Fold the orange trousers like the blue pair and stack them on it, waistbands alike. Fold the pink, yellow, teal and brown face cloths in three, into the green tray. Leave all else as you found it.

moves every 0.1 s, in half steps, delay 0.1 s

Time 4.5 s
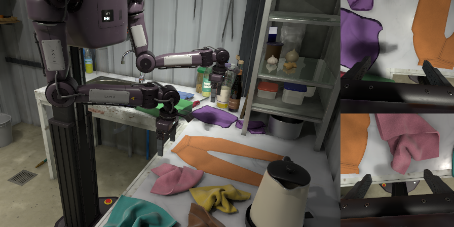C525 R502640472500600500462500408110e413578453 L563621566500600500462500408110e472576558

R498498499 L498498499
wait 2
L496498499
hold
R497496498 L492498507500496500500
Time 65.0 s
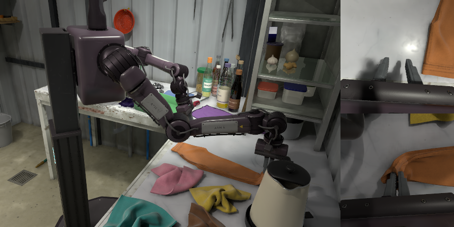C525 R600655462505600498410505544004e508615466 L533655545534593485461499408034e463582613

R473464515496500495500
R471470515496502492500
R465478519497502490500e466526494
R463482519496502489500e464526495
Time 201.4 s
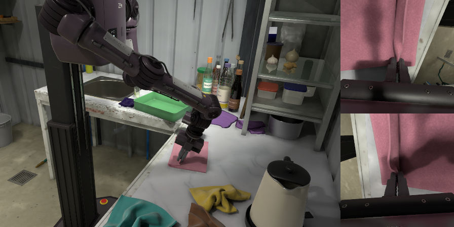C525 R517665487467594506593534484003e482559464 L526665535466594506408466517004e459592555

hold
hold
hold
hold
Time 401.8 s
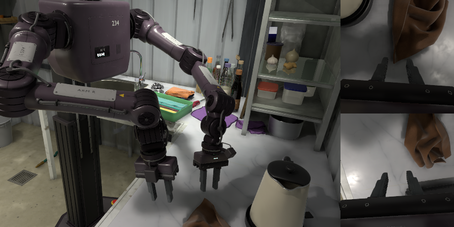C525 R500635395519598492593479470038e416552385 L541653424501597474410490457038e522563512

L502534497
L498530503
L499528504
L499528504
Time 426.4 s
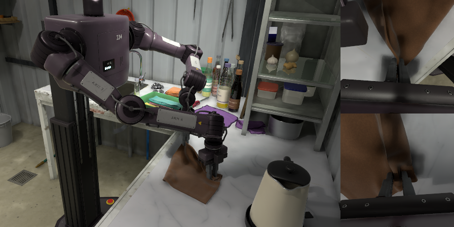C525 R549667464507600496585496553015e470588443 L523651498504600494402503478003e526569573

R496498499500500500497
hold
R496498499500500500497
hold
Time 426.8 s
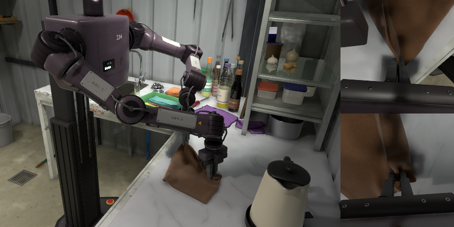C525 R549667464507600496585497553010e470587443 L523651498504600494402503478003e526569573

hold
R497498500
R499498502
hold
R499498502
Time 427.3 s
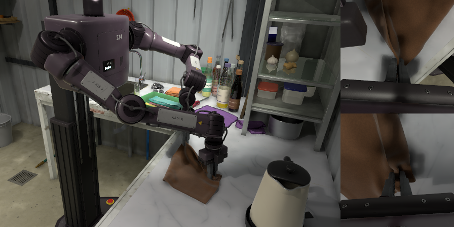C525 R549667464507600496585497553010e470587443 L523651498504600494402503478003e526569573

R500498500
R500498500
R499496502
R499496502
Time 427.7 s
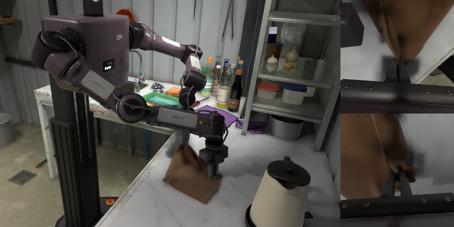C525 R550667464507600496585497553010e471586444 L523651498504600494402503478003e526569573

R500498500
hold
R499498502
hold
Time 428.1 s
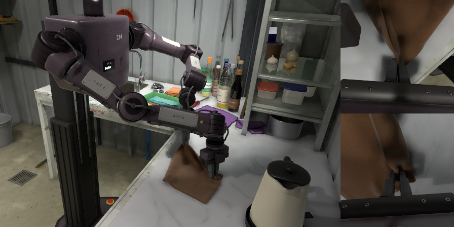C525 R550667465506600496585497553010e471586445 L523651498504600494402503478003e526569573

R499498502
R499498502
R499496502
R499498502
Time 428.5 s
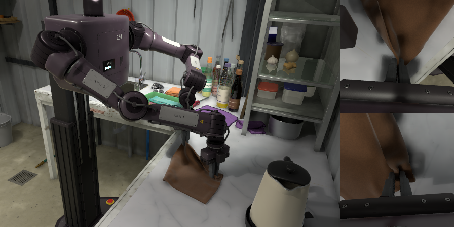C525 R551667465507600496585497553010e472585445 L523651498504600494402503478003e526569573

R499498502
hold
R497498500
hold
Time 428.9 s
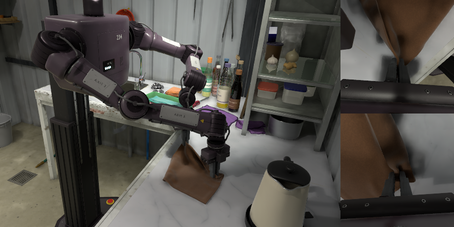C525 R552667465506600496585497553010e472584446 L523651498504600494402503478003e526569573

hold
R496498499501500498495
R496498499501500498495
R496498499500500500495
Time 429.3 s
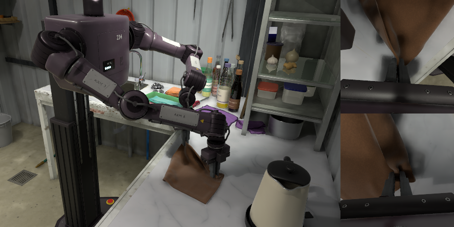C525 R552667466507600497585496553010e472585446 L523651498504600494402503478003e526569573

hold
hold
hold
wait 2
R492484497
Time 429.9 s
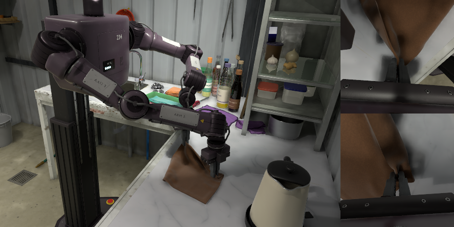C525 R552667466507600496585496553006e472585446 L523651498504600494402503478003e526569573

R488470496
R487466497
R488470499
R491480498
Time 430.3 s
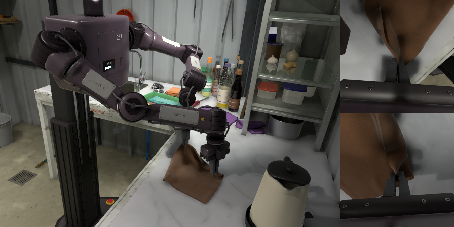C525 R550661465507600496585496553006e471586443 L523651498504600494402503478003e526569573

hold
hold
hold
hold
Re514478498
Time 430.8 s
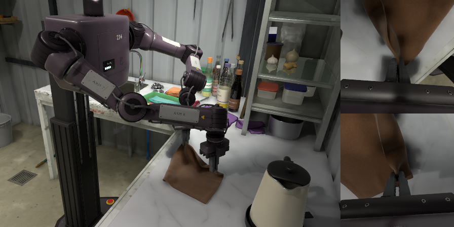C525 R550660465507600496585496553006e471585443 L523651498504600494402503478003e526569573

Re521464496
Re520462497
Re517466501
Re518466503
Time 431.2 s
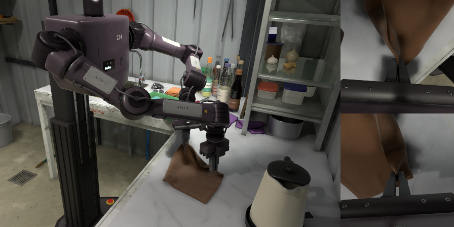C525 R550660465507600496585496553006e475579442 L523651498504600494402503478003e526569573

Re516468505
Re512472507
Re511472509
Re513472510
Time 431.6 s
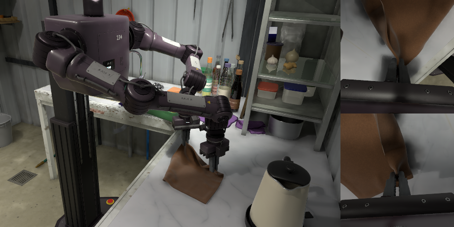C525 R550660465507600496585496553006e478573442 L523651498504600494402503478003e526569573

Re511474509
Re511474509
Re510474510
Re508476509
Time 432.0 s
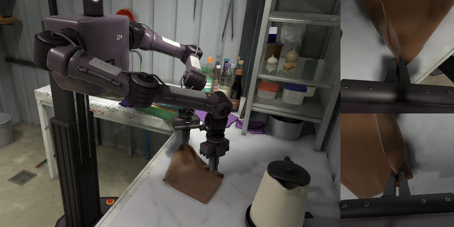C525 R550660465507600496585496553006e480567442 L523651498504600494402503478003e526569573

Re507478511
Re507476511
Re507474511
Re507474511
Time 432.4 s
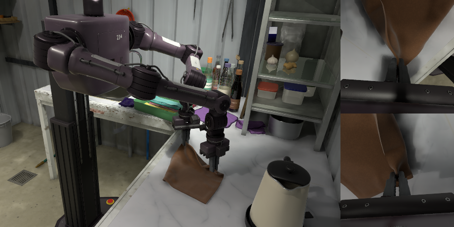C525 R550660465507600496585496553006e481561443 L523651498504600494402503478003e526569573

R497490498 L498494499500496500500
R495476494503498500500e502476494 L501488498503486500500e511482486
R493466489504498501500 L501484498506478499500e513472480
R494462488504498501500 L501482498506474499500e513470480
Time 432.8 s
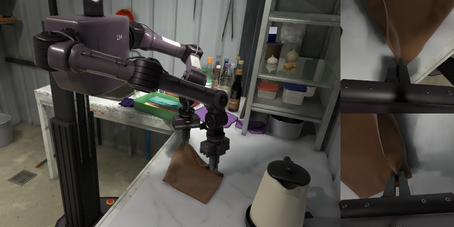C525 R550656464507600497584496554006e482555440 L523650498504600496404503471003e528566571

R495464491506498502500 L501482498504474501500e512468481
R495464494505498504500 L501480498504476501500e512466481
R495462491503498502500 L503482500506476499500e510470480
R495464491504496501500 L502482501506474499500e509470479
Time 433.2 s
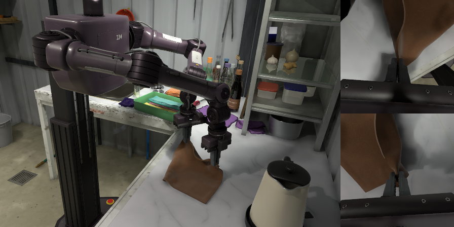C525 R549649462505600501583495555006e481550436 L524646498504600500411504454003e530559567

R493462489504502501500 L504476498504484498500e507466481
R491460483504512498500 L510468497504504495500e507460485
R489458479505518494500 L514460498505516494500e507448485
R487458477503520492500 L515456497505520494500e507446485
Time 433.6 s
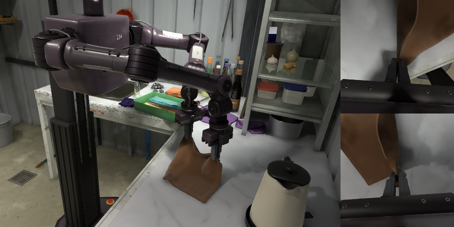C525 R549640459506600504586493551006e479545427 L526640498507600504414507449003e532549563

R487456477503522492500e482476458 L516456495503520492500e501448488
R489456479505522494500 L517458498503520492500e499448489
R490460480503520492500 L518460496503522492500e497448488
R487466480502522494500 L520464490503522492500e497452485
